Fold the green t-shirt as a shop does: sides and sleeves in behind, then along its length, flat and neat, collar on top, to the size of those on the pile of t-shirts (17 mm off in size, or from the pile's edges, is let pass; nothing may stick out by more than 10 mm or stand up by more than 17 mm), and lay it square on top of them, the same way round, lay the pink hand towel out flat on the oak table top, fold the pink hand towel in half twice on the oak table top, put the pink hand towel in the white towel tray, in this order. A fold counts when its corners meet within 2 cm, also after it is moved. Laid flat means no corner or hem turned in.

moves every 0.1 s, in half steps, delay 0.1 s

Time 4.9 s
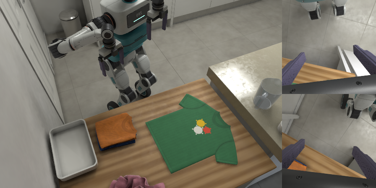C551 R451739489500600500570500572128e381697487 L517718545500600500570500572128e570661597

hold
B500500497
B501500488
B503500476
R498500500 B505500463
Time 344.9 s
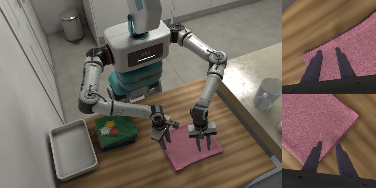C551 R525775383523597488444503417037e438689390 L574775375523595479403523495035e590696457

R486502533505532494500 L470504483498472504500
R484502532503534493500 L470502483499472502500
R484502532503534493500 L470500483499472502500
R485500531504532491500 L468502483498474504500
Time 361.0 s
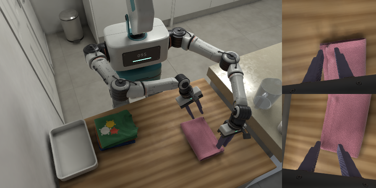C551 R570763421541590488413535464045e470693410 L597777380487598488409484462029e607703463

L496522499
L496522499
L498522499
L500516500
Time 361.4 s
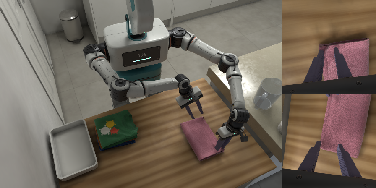C551 R570763421541590488413535464045e470693410 L596782380487599489409484462026e607704462

L500510500500500500495
L498504499
L495502496500500500493
L495500496
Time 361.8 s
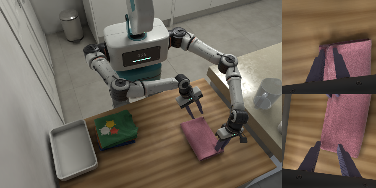C551 R570763421541590488413535464045e470693410 L596784380488599489409484462014e606706462

L494500498500500500495
L494498498
L494498498500500500497
L494498498
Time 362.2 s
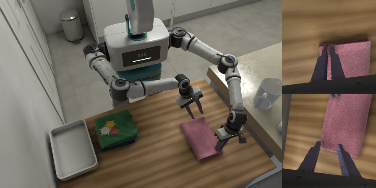C551 R570763421541590488413535464045e470693410 L595783380488599489409484462003e606705462

L494500498500500500504
hold
hold
L500500500500500500495
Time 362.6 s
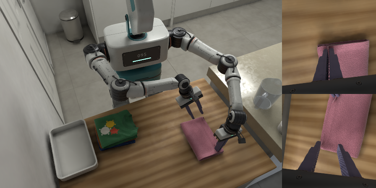C551 R570763421541590488413535464045e470693410 L594783379488599489409484462003e605705461

hold
hold
hold
hold
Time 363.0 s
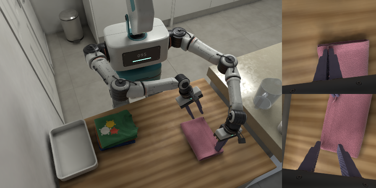C551 R570763421541590488413535464045e470693410 L594783379488599489409484462002e605705461

hold
L502498501
L504496501
L504494501
L504492499
L506492500
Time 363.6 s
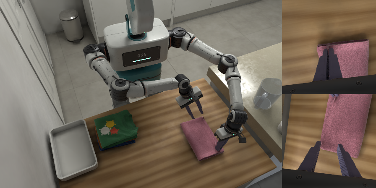C551 R570763421541590488413535464045e470693410 L595782380488599489409484462002e606705461

L510494503499500502500
L512498503
L512500503499500504500
L510502503
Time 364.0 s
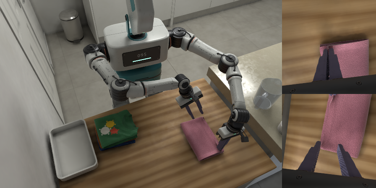C551 R570763421541590488413535464045e470693410 L597781380487598489409483462002e606705462

L508502500499500502500
L506502500499500502500
L504502501
hold
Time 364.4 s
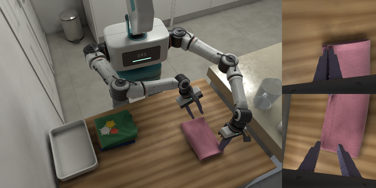C551 R570763421541590488413535464045e470693410 L598782380485598488409481462002e607705463

L500502500
hold
hold
L500504500
L502508501501500498511
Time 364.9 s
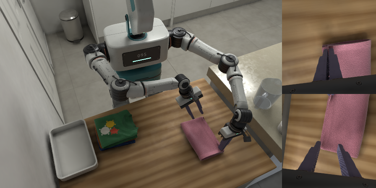C551 R570763421541590488413535464045e470693410 L599782380485598488409481462002e607705463

L505508504
L507506504501500498523
L513506506
L513504504501500498504
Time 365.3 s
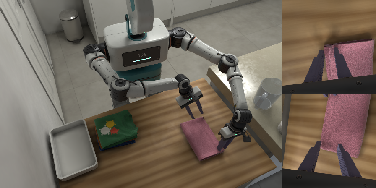C551 R570763421541590488413535464045e470693410 L600783381486598489409483462025e607706463

L515498505504500493500
L513494506509500490500
L513496506507500492500
L513500504
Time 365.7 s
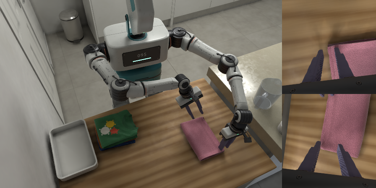C551 R570763421541590488413535464045e470693410 L603783382491599493408489462030e606705462

L514502502
L510506501
L506508502
L504508501
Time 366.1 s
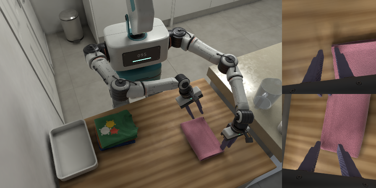C551 R570763421541590488413535464045e470693410 L605784383492599493408490462030e606705462

L502508501
L500506500
L500504500
hold
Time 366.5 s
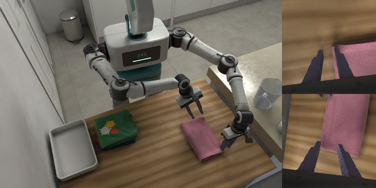C551 R570763421541590488413535464045e470693410 L605785383492599493408490462030e606706462

L500494500
L500484500e502486501
L498470499e502478499
L494460498500500500505
L485464495498500501500
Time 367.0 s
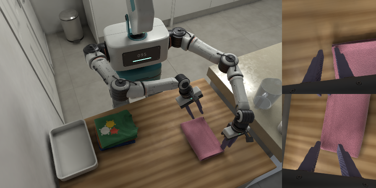C551 R570763421541590488413535464045e470693410 L605782383492599493408490462030e606703462

L471470492495500503510
L465474490495498503500
L467476490495498503500
L481484494
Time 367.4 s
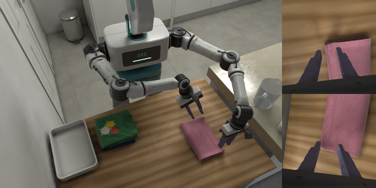C551 R570763421541590488413535464045e470693410 L599774381491599489409487461040e607700463

hold
hold
hold
hold
B500500497
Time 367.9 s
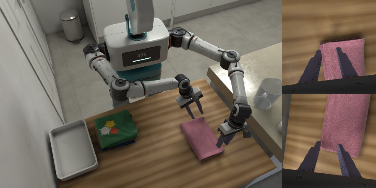C551 R570763421541590488413535464045e470693410 L598773381490599489409486461040e607699463

B500500493
B500500490
B500500488
B500500486
